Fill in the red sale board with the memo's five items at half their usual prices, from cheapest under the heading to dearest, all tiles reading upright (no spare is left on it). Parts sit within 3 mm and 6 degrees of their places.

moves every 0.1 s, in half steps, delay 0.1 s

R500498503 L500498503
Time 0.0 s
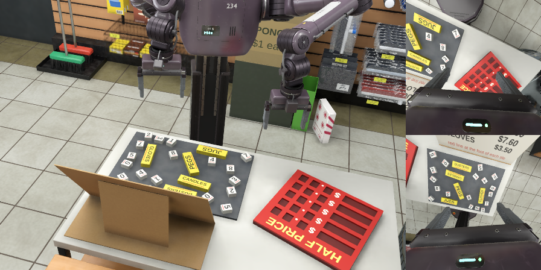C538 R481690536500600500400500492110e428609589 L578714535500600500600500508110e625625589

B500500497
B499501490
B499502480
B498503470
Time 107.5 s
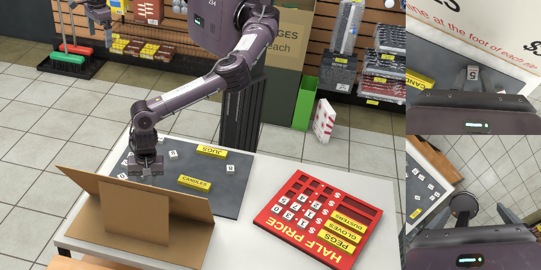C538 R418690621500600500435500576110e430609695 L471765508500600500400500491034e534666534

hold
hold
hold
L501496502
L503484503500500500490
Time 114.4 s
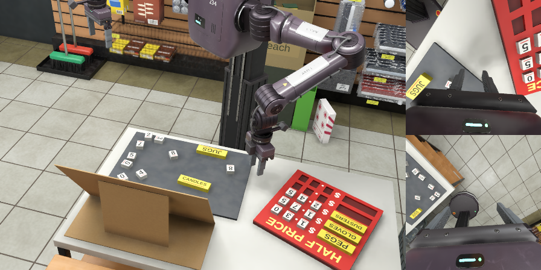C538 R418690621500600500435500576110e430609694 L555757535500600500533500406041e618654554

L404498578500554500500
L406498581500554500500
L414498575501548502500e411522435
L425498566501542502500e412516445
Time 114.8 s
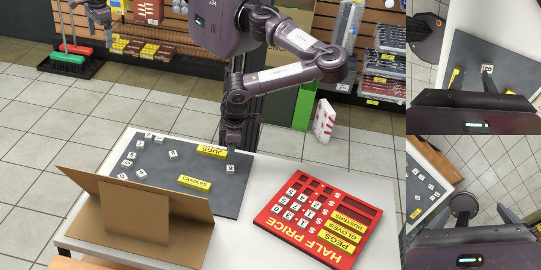C538 R418690621500600500435500576110e430609694 L537757550500600500497500400041e606658543

L442498552498534501500e416514460
L462502539500522500500
L475504523500514500500
L489510512
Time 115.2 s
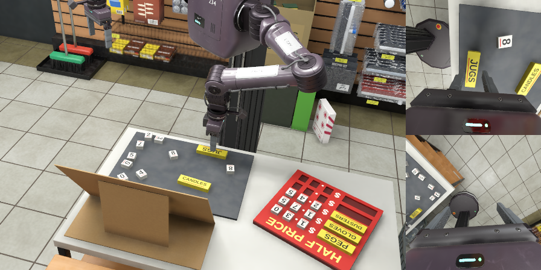C538 R418690621500600500435500576110e430609694 L525757560500600500475500403041e589662533

L497514505500502500500
L500510503
L501504502
hold
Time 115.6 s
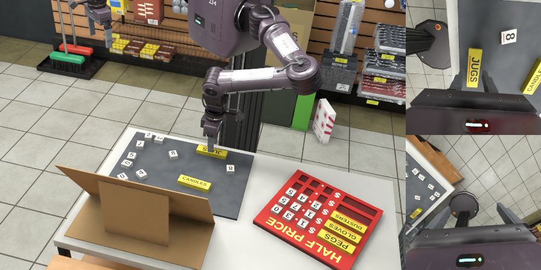C538 R418690621500600500435500576110e430609695 L524760561500600500473500404041e585663532

hold
hold
hold
L501500502
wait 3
L501508502
L500516503
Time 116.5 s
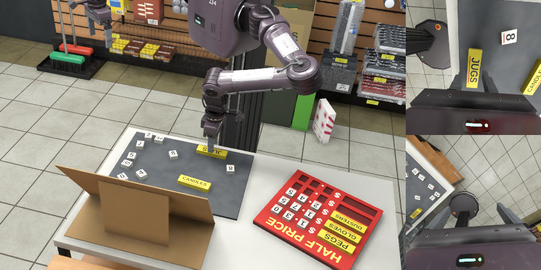C538 R418690621500600500435500576110e430609694 L524760561500600500473500404041e585663532

L500518503
L500518503
L500514503
L500506503501500502483
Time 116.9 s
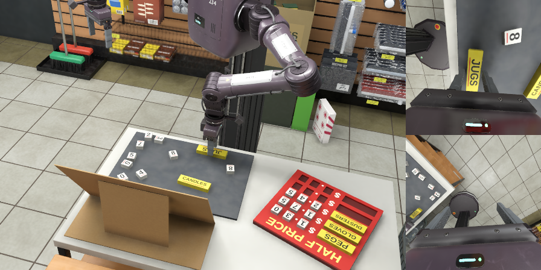C538 R418690621500600500435500576110e430609694 L524764561501600500473500404041e584665532

L501502502
hold
hold
hold
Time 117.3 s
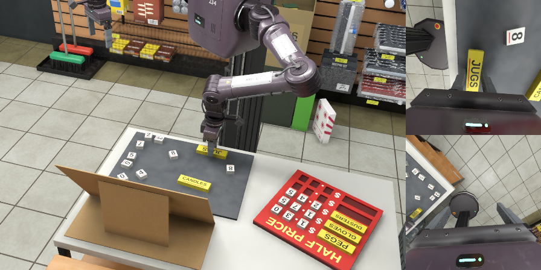C538 R418690621500600500435500576110e430609695 L524765561500600500473500404032e585665532

hold
L501496502
L501484502498500501490
L501470502
L509462495499502498500
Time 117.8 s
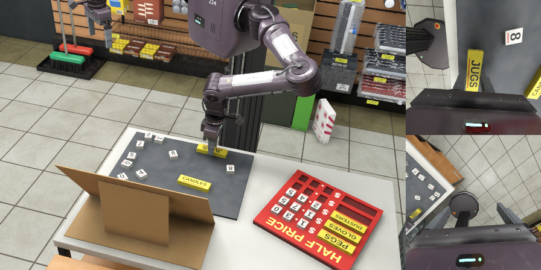C538 R418690621500600500435500576110e430609695 L524763561499600500473500404031e585665532

L523462487
L545472473500504500500
L568484457500506500500
L590492443500508500500
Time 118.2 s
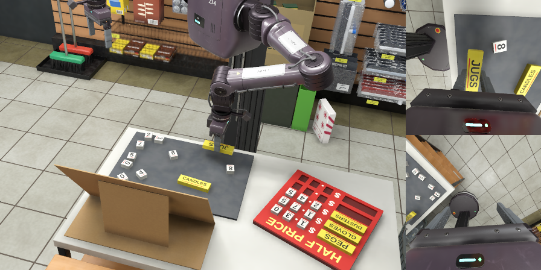C538 R418690621500600500435500576110e430609695 L533756554500600500470500405031e600660539

L604498431500510500500
L610500426500510500500
L609498425500510500500e572484576
L610498426499510498500e553488568
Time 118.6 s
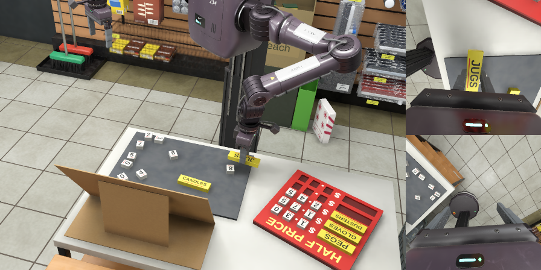C538 R418690621500600500435500576110e430609695 L554756540500600500464500407031e617655552

L610498429499510498500e538490557
L612498432500510500500
L612498432498510501500
L615498435497510500500e510490522
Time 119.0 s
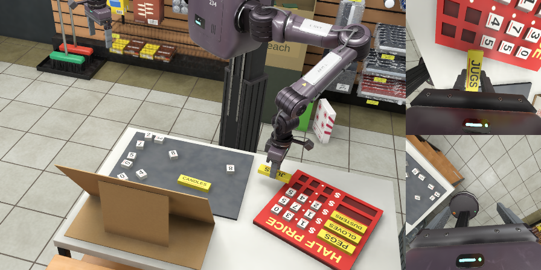C538 R418690621500600500435500576110e430610694 L579756524499600501457500410031e627652566

L615498438499510498500e505496509
L616498440499510498500e500494500
L617500441499510498500e494492489
L618500443499510498500e487500474
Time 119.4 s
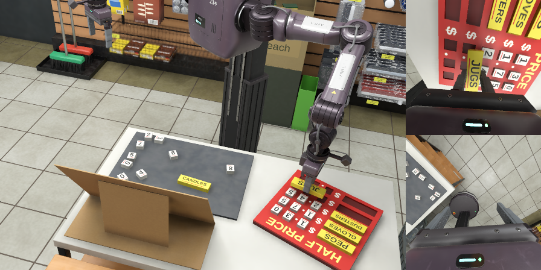C538 R418690621500600500435500576110e430609694 L605756509500600500450500413031e628650569

L614498444500510500500e482504465
L601498449499508498500e478504464
L585500459499508498500e477512462
L560504469
